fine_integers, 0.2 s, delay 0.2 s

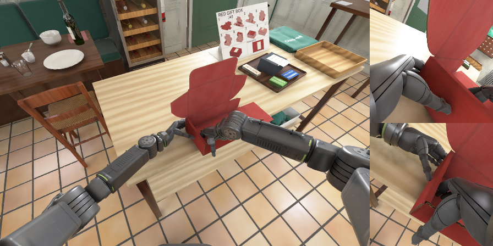R 506 -90 817, -22 6 -97, 88 45 -17, 81, tips 12 -11 103, 24 84 106, 3 90 106, -11 90 102, -23 87 86. L 583 -27 825, 7 -96 -26, -100 -8 0, 80, tips 16 3 106, 17 -90 104, 3 -90 105, -11 -90 102, -24 -88 86. Base. Head 0 50. Camera 131 0 1418, 64 0 -77, 0 -100 0
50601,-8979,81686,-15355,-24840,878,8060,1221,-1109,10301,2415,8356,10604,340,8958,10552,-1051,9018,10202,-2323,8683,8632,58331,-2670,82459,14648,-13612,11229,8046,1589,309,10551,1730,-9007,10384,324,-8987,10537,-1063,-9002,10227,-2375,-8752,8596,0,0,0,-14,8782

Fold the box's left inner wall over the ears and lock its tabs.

51843,-8091,83685,-16388,-26702,-3144,8036,1319,-963,10382,2082,8840,10472,341,8950,10468,-1094,8968,10231,-2312,8772,8600,58333,-2618,82476,14715,-13550,11281,7586,1653,215,10552,1730,-8507,10584,335,-8987,10478,-1059,-9025,10225,-2375,-8701,8615,-16,13,4,-8,8782
